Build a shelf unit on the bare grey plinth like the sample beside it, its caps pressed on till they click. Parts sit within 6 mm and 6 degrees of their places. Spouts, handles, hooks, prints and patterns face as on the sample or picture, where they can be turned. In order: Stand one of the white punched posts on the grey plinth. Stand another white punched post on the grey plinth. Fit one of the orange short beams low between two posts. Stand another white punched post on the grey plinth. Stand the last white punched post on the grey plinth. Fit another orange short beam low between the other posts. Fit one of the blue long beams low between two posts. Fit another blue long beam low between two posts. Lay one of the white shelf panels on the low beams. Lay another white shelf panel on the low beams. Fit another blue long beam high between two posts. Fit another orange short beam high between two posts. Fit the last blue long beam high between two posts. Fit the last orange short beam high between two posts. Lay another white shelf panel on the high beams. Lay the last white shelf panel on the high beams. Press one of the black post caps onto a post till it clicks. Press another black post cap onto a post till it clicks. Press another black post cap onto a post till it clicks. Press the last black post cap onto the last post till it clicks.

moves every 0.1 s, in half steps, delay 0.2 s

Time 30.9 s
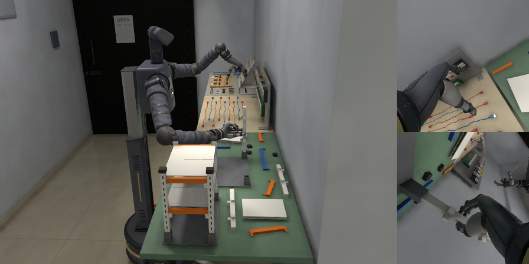C521 R552687720600501495505502600020t515528624i524564625m507564626r490543556l478542551e453657643 L555635843500600500400500503096t515512623i523394624m506394625r490460566l479461560e485630893

Rt500492500r500499503l500499503
Rr500498506l501498506
Rr500499504l501499503
Ri499500500r500500504l500500503
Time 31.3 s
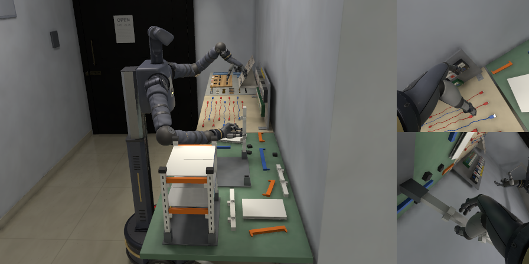C521 R552687720600501495505502600040t515520624i524574625m507574626r490541560l478540555e453657643 L555635843500600500400500503096t515512623i523394624m506394625r490460566l479461560e485630893

Rr500500502l500500502
Rr500500502
Rr500500502l501500501
Rr500500502l501500501
